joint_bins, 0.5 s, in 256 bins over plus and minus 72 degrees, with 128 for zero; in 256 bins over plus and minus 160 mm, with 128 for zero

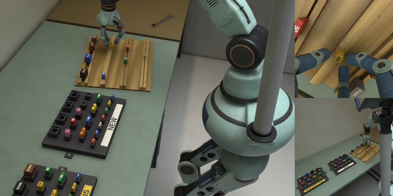R joints 22 35 88 4 49 -41, 502 -212 57, 1 0 -100, 96 27 1, 23, tips 0 -32 146, 12 6 146, -12 6 146. Torso joints 273. Base. Camera 150 1034 864, 10 -75 -65, -98 -19 7

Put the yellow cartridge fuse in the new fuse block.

128 130 128 128 126 127 42 128 128 128 128 128 128 128 128 128 128 128 128 128
